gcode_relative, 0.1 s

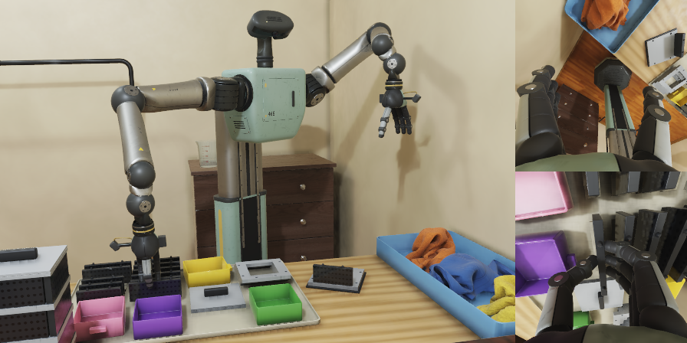R 218 -653 78, -6 8 -100, -83 55 9, 7, tips 0 -13 144, 23 12 146, 0 12 146, -23 12 146. L 482 201 445, 0 0 -100, 0 -100 0, 126, tips 0 76 145, 23 -74 147, 0 -74 147, -23 -74 147. Base. Camera 1373 -1314 607, -71 68 -17, 69 72 -3

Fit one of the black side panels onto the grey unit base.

T1 G91 G1 X-0.2 Y-0.3 Z6.7 A0.0 B0.0 C0.0 S0.0
T1 M100 (thumb) 0.0 1.4 -1.0
T1 M100 (middle) 0.0 -1.4 -0.1
T1 M100 (ring) 0.0 -1.3 -0.1
T2 G91 G1 X-0.4 Y0.1 Z0.1
